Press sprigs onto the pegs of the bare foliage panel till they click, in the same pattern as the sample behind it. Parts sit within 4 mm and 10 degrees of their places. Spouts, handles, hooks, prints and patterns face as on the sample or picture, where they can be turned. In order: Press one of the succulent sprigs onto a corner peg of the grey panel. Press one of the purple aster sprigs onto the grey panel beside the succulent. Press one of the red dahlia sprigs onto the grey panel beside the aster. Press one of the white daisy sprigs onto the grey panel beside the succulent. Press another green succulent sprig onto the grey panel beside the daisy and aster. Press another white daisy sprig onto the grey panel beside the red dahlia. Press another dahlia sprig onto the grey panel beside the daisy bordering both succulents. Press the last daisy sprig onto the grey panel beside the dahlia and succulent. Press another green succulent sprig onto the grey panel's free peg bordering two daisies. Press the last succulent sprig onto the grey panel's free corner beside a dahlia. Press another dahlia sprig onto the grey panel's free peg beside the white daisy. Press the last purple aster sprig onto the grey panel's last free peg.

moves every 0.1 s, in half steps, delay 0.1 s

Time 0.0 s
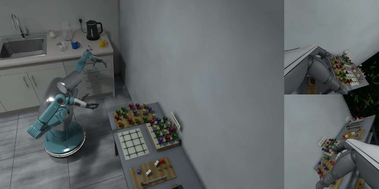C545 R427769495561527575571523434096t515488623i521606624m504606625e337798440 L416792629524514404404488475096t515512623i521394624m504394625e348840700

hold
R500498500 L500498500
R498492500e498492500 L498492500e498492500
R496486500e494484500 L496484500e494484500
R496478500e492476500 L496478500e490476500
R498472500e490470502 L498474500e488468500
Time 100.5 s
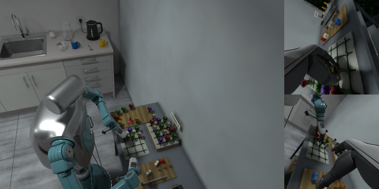C545 R508812389502597526509474596096t515488623i521606624m504606625e449780314 L489843463523593528418503557035t514480624i521429625m503431625e425794528

L498522502
L498524502502500502500
L498522504
L498512504
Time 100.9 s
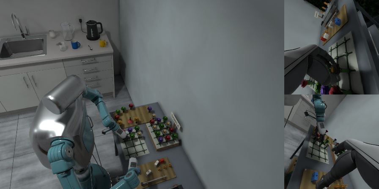C545 R508812389503597526509474596096t515488623i521606624m504606625e449780314 L489843463524593529418504557035t513481624i520429625m503432624e425794528

L498496504
L500492504
hold
L500494502
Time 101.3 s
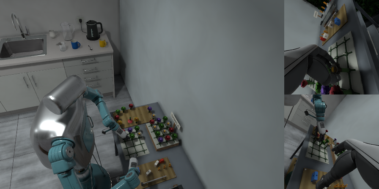C545 R508812389502597526509474596096t515488623i521606624m504606625e449780314 L489843463523593529418502558034t515480624i521429625m503431625e425794528

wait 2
L500496500t501478495i500515497m501507498
L500498500t500495499i500504499m500502499
Lt500501500i500499500m500499500
Lt500501500i499499500m500498500
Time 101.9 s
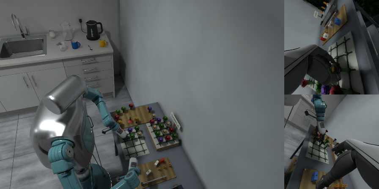C545 R508812389502597526509474596096t515488623i521606624m504606625e449780314 L489843463523593529418503557036t515480624i521427626m503431625e425794528

L500496500t500502500i499499500m500497500
L500494502t500502500i500498500m500497500
L500478508t500506500i500493500m500492500
L501462518t500507500i500491500m500490500
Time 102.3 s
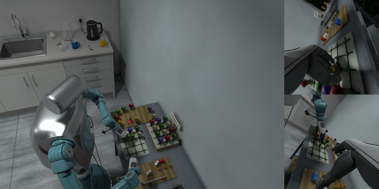C545 R508812389502597526509474596096t515488623i521606624m504606625e449780314 L489842463523593529418502557041t515483624i521425626m503428625e425793529

L504460544500496500500t500505500i500494500
L507466574500492502500i500498500m501496500
L509480592500490502500e480446563
L510492598498488500500e474442561
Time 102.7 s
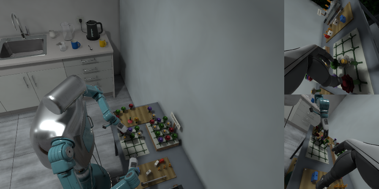C545 R508812389502597526509474596096t515488623i521606624m504606625e449780314 L490834475521593530416502554055t515488624i521418626m504419625e423785539

L510498602498486500500
L508500602500486502500
L510500602500484502500
L510500602500484502500
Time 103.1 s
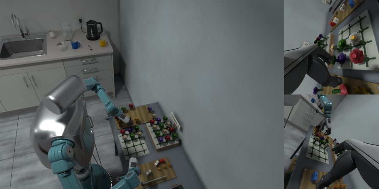C545 R508812389502597526509474596096t515488623i521606624m504606625e449780314 L492833497518594531411502546055t515488624i521418626m504419625e416773550

L510502602500484502500
L510502600498484502500
L510500600498484502500
L508500602500484500500
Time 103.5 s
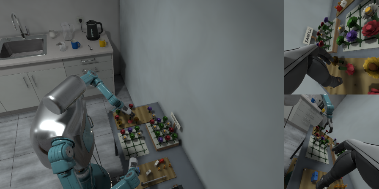C545 R508812389502597526509474596096t515488623i521606624m504606625e449780314 L494833519512594531406501534055t515488624i521418626m504419625e411763556

L510500602500486500500
L508502600500488502500
L509502590500490502500
L509504578500492500500
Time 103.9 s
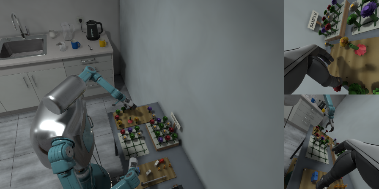C545 R508812389502597526509474596096t515488623i521606624m504606625e449780314 L496834541508594532403500525055t515488624i521418626m504419625e409756558

L506508556500494500500
L503510538
L501506518
hold
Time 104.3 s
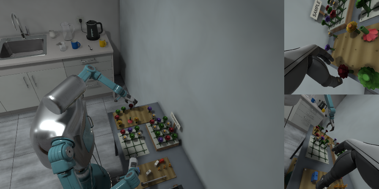C545 R508812389502597526509474596096t515488623i521606624m504606625e449780314 L497835552507594532402500521055t515488624i521418626m504419625e409755558

hold
L500512498
L502526498500498500500
L502534498
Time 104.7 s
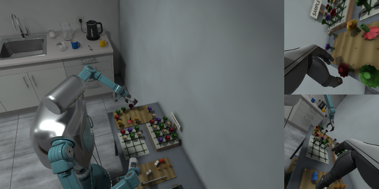C545 R508812389502597526509474596096t515488623i521606624m504606625e449780314 L498837552507594532402500521055t515488624i521418626m504419625e409757558

L502536500t500496500i500503499m500502500
L500528500t500494500i500505499m500505500
L500518500i500505500
Lt500495500i500505500m500504500
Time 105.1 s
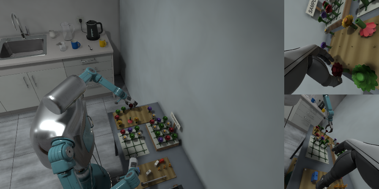C545 R508812389502597526509474596096t515488623i521606624m504606625e449780314 L498843552507594532402500521048t515485624i521422625m504422625e410761556

L500504498t500496500i500504500m500504500
Lt500496500i500505500m500504500
Lt500501500i500499500m500504500
Lm500504500
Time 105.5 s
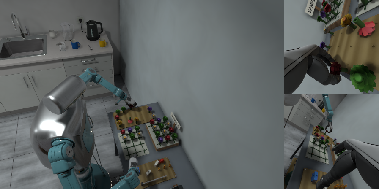C545 R508812389502597526509474596096t515488623i521606624m504606625e449780314 L498844552507594532402500521040t515481624i521426625m504427625e410762556

Lm500504500
L500500502t501495500i500503500m500499500
Lt501492499i500505500m500499500
L498498502500502500500t501493499i500504500
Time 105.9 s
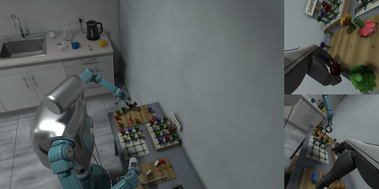C545 R508812389502597526509474596096t515488623i521606624m504606625e449780314 L498844552507594532402500521040t515482625i521426625m504428625e410762556

L498490502t500496500m500502500
L500480500t500498500
L502464496
L504448488
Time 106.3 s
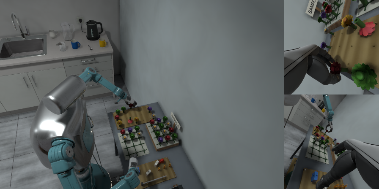C545 R508812389502597526509474596096t515488623i521606624m504606625e449780314 L498841552507594532402500522038t515480625i521426625m504428625e410758557

L509434466500502500500m500501500
L516428443500506500500
L523440419500508500500i500501500e520498499
L528460403500510500500
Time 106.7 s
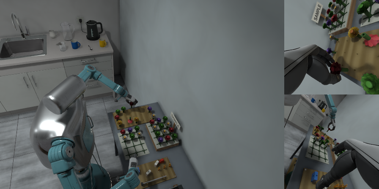C545 R508812389502597526509474596096t515488623i521606624m504606625e449780314 L500827543508594532403500524038t515480625i521427625m504428626e411755558

L530478395500512500500t499498500
L530492393500514500500
L530498393500516500500t499497499i500503499m500502499
L530500393500516500500
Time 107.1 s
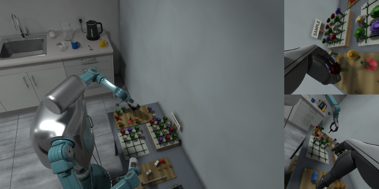C545 R508812389502597526509474596096t515488623i521606624m504606625e449780314 L507823520511594532406500533038t514480625i521427626m504428626e421765553

L530500393500516500500
L530500393500516500500t501497500
L530500393500516500500i500501500
L530500393498514498500e562532444
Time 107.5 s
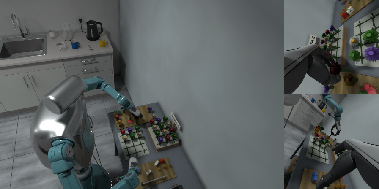C545 R508812389502597525509474596096t515488623i521606624m504606625e449780314 L513823497514594530410500544037t514480624i521428625m504429625e434776542

L530500393498514498500
L530502395500514500500
L530510395500514500500
L528522401500512500500
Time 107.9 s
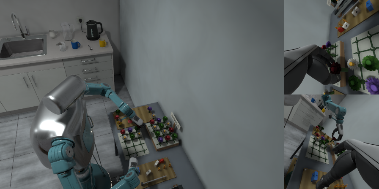C545 R508812389502597525509474596096t515488623i521606624m504606625e449780314 L520823474518594528415500553036t515480624i521427625m504429625e446781528

L521546425500508500500
L514562450
L505560476
L500544492498502498500
